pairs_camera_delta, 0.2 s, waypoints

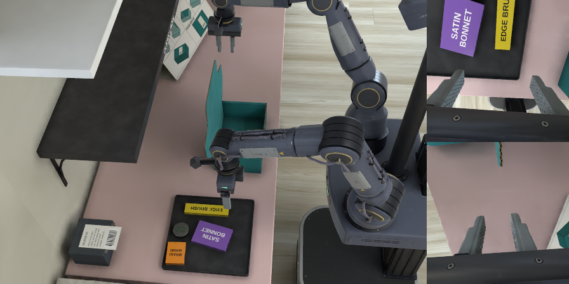R 45 -330 1778, 6 62 78, -99 -8 14, 34. L 47 144 1491, 8 61 79, 15 -79 60, 90. Base. Camera 1412, -7 -62 -78

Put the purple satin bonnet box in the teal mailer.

R: position x=+0 y=+1 z=-1 | L: position x=+0 y=+1 z=-1 | base forward=+11 left=+31 turn_left=+0.1
